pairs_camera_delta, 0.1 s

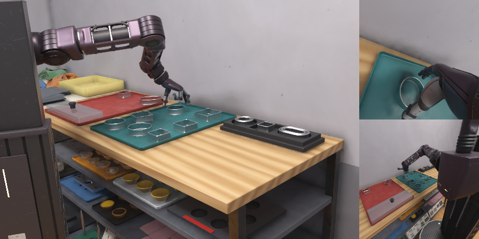R -16 -64 1551, 6 95 29, 99 -9 12, 81, tips 13 -8 104, 20 86 105, 5 86 105, -9 33 55, -18 33 50. Base. Camera 428, -5 -96 -29

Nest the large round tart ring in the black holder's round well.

position x=+1 y=+10 z=+3 rotation rx=+0.1 ry=+0.0 rz=-0.1 thumb thumb_x=+0 thumb_y=+0 thumb_z=+1 middle middle_x=+0 middle_y=+0 middle_z=+0 ring ring_x=+0 ring_y=+0 ring_z=-1 little little_x=+0 little_y=+0 little_z=+0 | base forward=+0 left=+0 turn_left=+0.0
